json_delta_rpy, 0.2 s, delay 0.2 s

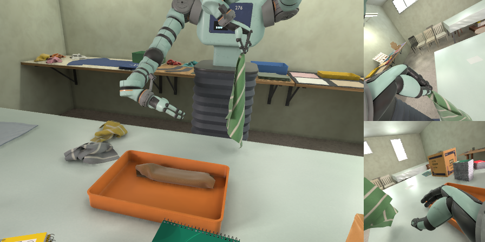R 494 -121 182, -47 75 -47, 85 53 1, 40, tips 13 13 105, 18 66 106, 3 66 106. L 373 79 397, 23 17 -96, 44 -89 -6, 0, tips 12 -37 105, 18 -39 104, 4 -39 105. Base. Camera 1283 77 470, -90 -22 -37, -25 97 3

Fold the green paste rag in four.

{}
